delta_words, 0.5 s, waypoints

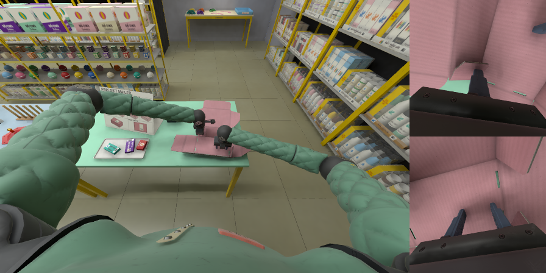R 114 776 541, 3 98 20, 99 0 -13, 56. L -19 737 645, 11 96 27, -12 28 -95, 0. Base. Head 6 50. Camera 792, 0 77 64, 100 0 0

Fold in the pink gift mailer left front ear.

R left 3 down 8 near 1 tipaway 0 open 1 L left 91 up 21 near 43 tipright 1 B500500498 E498497
